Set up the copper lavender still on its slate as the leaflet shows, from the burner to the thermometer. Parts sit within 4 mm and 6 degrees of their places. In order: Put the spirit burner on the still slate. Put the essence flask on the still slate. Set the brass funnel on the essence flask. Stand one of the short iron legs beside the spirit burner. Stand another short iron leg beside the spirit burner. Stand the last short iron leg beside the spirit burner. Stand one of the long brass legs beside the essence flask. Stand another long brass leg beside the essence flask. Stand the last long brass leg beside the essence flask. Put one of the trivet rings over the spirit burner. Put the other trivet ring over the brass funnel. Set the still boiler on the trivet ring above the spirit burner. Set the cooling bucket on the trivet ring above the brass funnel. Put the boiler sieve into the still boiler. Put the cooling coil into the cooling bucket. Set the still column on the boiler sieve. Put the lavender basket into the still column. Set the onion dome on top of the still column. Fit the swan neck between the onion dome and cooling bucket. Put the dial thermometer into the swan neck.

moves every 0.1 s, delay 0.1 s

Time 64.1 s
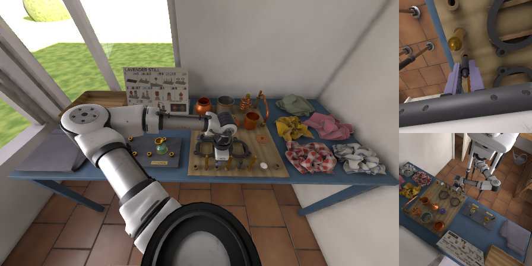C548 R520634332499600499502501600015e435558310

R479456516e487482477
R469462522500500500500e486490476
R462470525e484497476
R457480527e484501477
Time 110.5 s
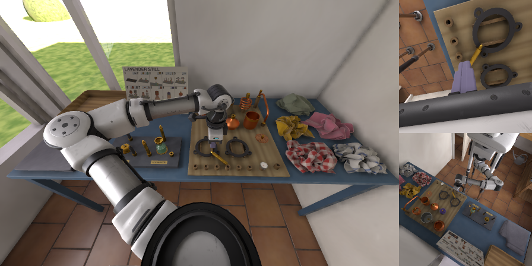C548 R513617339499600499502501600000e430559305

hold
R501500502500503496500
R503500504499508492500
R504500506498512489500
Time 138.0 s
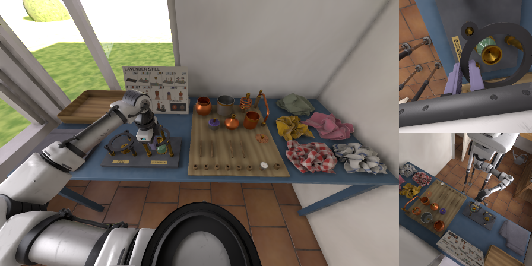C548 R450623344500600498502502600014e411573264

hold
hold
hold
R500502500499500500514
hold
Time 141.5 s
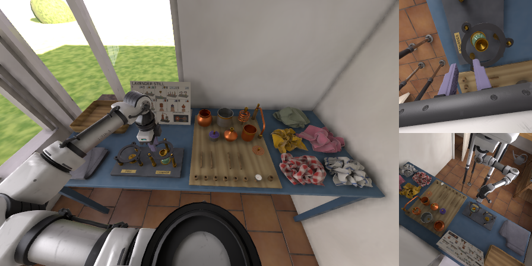C548 R450624344500600498502502600028e411572264

B541466539
B545463543
B546462544
B544464542
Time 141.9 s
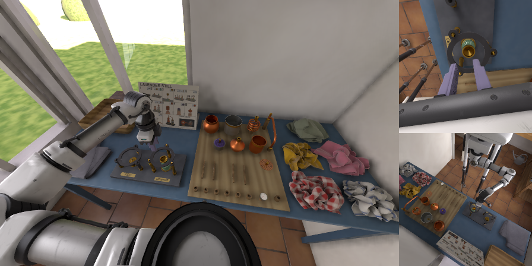C548 R450624344500600498502502600028e410572263

B539468537
B532474530
R499499499 B523481522
B512490512
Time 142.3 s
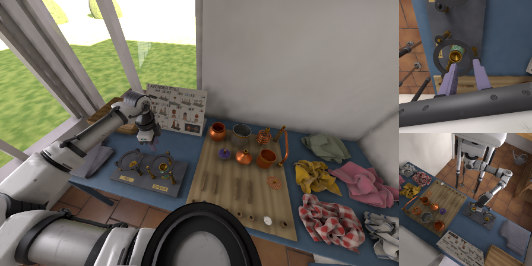C548 R450624344500600498502502600028e410572263

hold
hold
hold
hold
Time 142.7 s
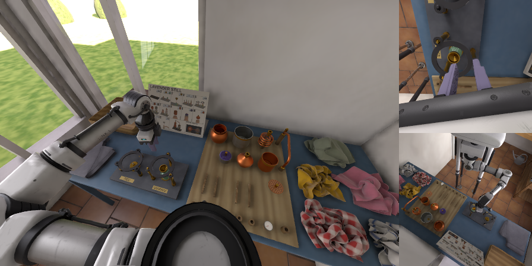C548 R450624344500600498502502600028e411572264

hold
hold
hold
R507501505
R515503510500500500540
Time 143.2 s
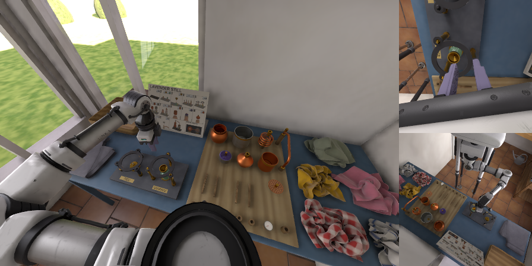C548 R450624344500600498502502600028e411572264

R524505517500500500540
R531507522500501500540
R539508527500502500540e512499543
R543509530500503500540
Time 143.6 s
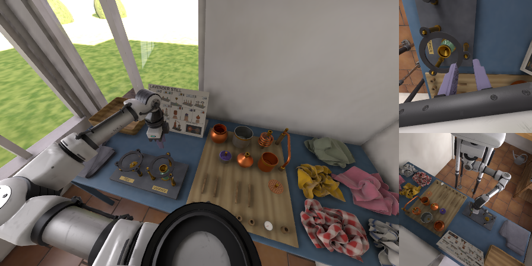C548 R459625350500600498503502600034e413573274

R544509531501504500540
R544509530501505500540
R544509530501506500527e525503546
R545509531500506500500e526502543
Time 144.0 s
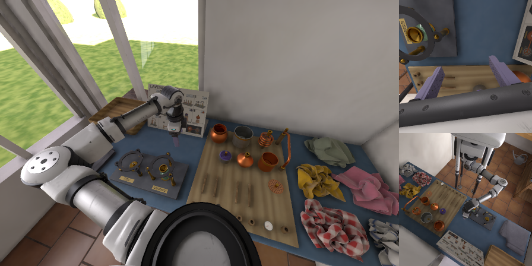C548 R477629362499600498508502600092e420574293

R545509531500506500500e530504543
R544509531501506500500e532504540
R544510531501507500500e533506537
R544510531501506499500e536507536
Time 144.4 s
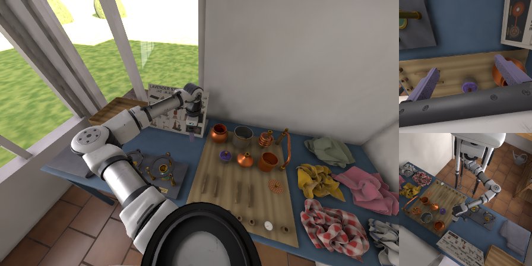C548 R495633375499600498517502599104e433574311

R544510530501505499500e538505533
R544512530501505500500
R544512531501504500500
R543511530501503500500
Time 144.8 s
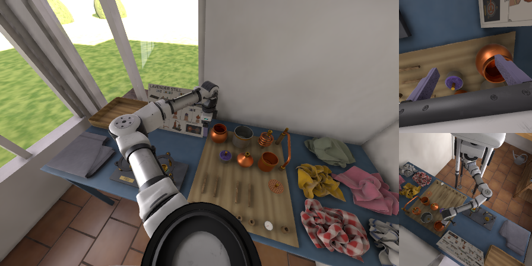C548 R513637387499600499525501597104e449577325

R538514526e543505523
R531515522
R520515515
R510514508
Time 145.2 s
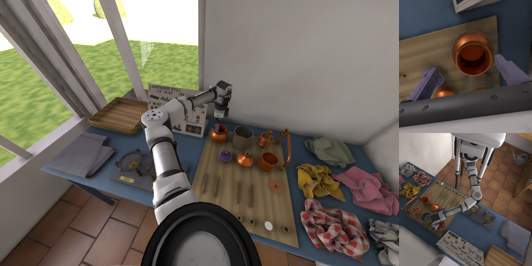C548 R529643398499600499527501596104e466580335

R503508503
R500504500
R499501500500500500500
hold
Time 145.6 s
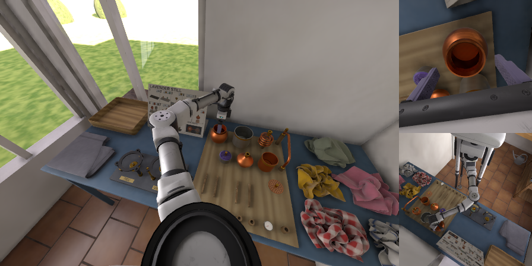C548 R532647400499600499527501596104e469582336

hold
R500509500
R499517500
R499521500
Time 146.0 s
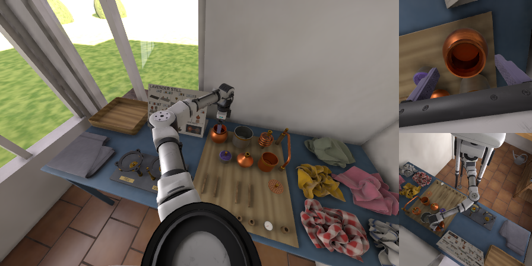C548 R531648401499600499527501596104e469583336

R500518501
R500511500
R500504500
hold
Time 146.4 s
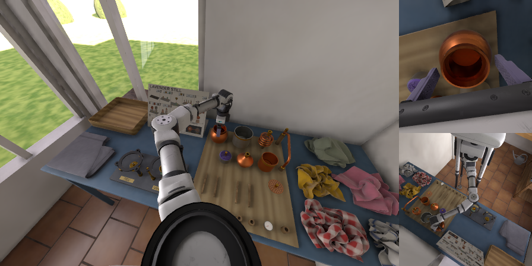C548 R531655400499600499527501596104e470587336

R500500500500500500460
R500500500500500500460
R500500500500500500460
R500500500500500500460
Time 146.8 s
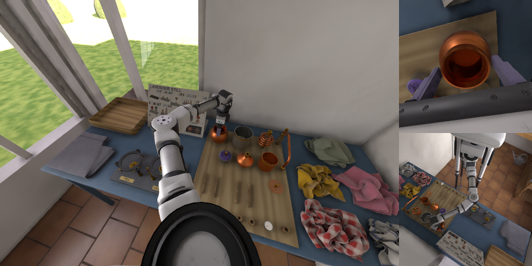C548 R531655400499600499527501596087e470587336

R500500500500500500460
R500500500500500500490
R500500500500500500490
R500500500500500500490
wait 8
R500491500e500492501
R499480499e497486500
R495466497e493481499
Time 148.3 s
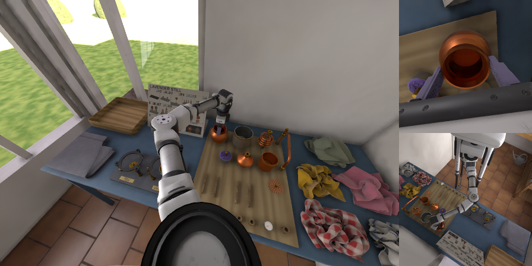C548 R531653400499600499527501596082e470586336

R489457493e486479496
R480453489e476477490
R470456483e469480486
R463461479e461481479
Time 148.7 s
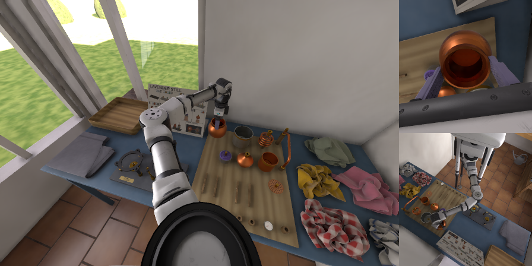C548 R525637397499600500527501596082e464578334

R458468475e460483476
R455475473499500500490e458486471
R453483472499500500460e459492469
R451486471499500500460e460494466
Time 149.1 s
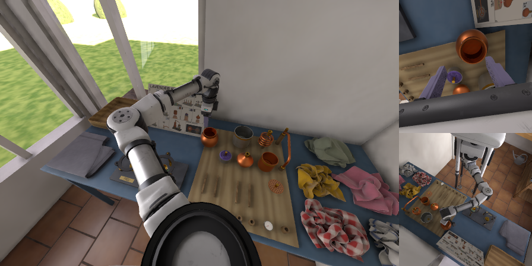C548 R508624387499600500527500596072e448571324

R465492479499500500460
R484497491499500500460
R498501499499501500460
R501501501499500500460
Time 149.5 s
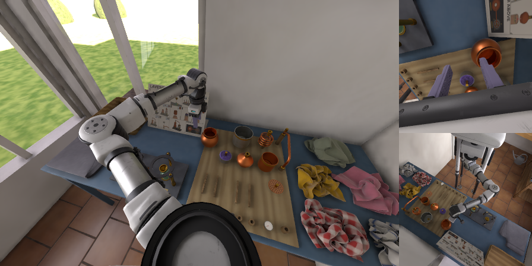C548 R497621380500600499527501596045e436569314

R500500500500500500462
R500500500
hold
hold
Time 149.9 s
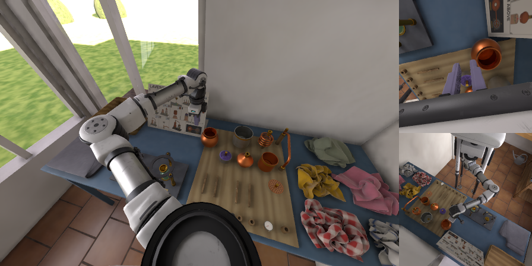C548 R497621380500600499528501596011e436570314

R500500500
R502502501500500500540
R507507504500500500540
R514514509500500500540
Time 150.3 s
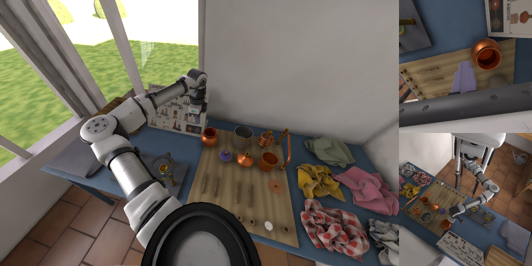C548 R497622381500600499528501596000e436570315

R520522513500500500540
R526528516500500500540
R530533519500500500540e526514522
R530534519500499500540
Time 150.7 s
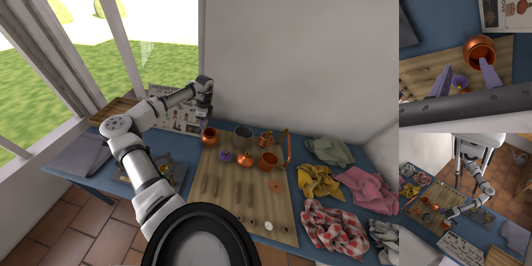C548 R506631386499600499528501596058e443574321

R526533516500499500539
R518529511
R509523506
R503515502501500500500
